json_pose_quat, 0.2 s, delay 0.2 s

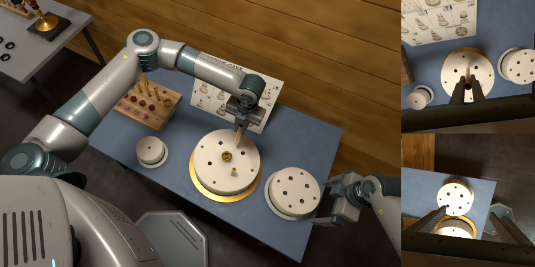R 592 -346 296, -4 14 -99, -97 -26 0, 128. L 624 28 291, -1 0 -100, 26 -97 0, 17. Base. Camera 231 -172 1116, 30 33 -90, 69 -72 -3
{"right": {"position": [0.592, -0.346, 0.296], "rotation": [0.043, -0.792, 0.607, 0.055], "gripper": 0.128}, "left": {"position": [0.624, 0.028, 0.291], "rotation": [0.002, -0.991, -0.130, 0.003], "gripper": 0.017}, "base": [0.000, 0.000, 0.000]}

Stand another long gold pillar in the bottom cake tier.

{"left": {"position": [0.624, -0.018, 0.267], "rotation": [0.000, -0.991, -0.130, 0.001], "gripper": 0.009}}
